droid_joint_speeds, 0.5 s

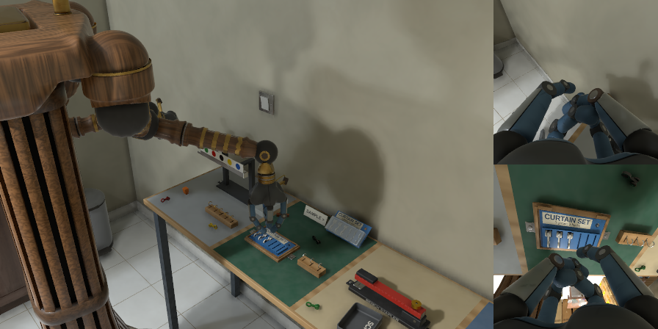R joints -74 65 110 105 -69 -76 77, 552 -131 86, -5 -15 -99, -40 -90 16, 0, tips 0 19 149, 15 0 179, 0 -23 111, -15 0 179. L joints -59 -48 62 125 2 -68 -139, 520 607 176, 57 48 -67, 69 17 70, 0, tips 0 -20 147, 15 0 179, 0 24 108, -15 0 179. Torso joints 511. Base. Camera -164 -1242 1059, 43 76 -48, 86 -50 -2

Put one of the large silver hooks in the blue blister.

[-0.37, -0.42, 0.05, 0.42, 0.80, 0.04, -1.53, 1.00, 0.000, 0.001, -0.006, 0.000, 0.000, 0.000, 0.000, 0.000, 0.000, 0.000, 0.000, 0.000, 0.00, 0.00, 0.00, 0.00, 0.00, 0.00, 0.00, 1.00, 0.000, 0.001, 0.006, 0.000, 0.000, 0.000, 0.000, 0.000, 0.000, 0.000, 0.000, 0.000, 0.000, 0.000, 0.000, 0.000]
